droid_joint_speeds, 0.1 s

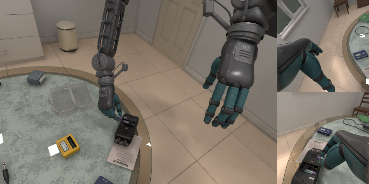R joints 55 68 -111 88 1 21 95, 388 -313 88, -22 48 -85, 91 42 0, 2, tips 16 34 124, 16 59 125, 7 45 63, -10 43 56. L joints 103 3 -107 114 70 -97 138, 384 -59 379, 0 -1 -100, -89 -45 0, 96, tips 15 12 123, 21 -106 124, 4 -106 125, -13 -107 122. Torso joints 506. Camera 720 -44 620, -64 -39 -67, -63 76 16

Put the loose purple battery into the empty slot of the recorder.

[-0.20, -0.11, 0.08, -0.14, 0.21, 0.35, 0.00, 0.99, 0.000, 0.000, 0.000, 0.000, 0.000, 0.000, 0.000, 0.000, 0.000, 0.000, 0.000, 0.000, 0.00, 0.00, 0.00, 0.00, 0.00, 0.00, 0.00, 0.00, 0.000, 0.000, 0.000, 0.000, 0.000, 0.000, 0.000, 0.000, 0.000, 0.000, 0.000, 0.000, 0.000]
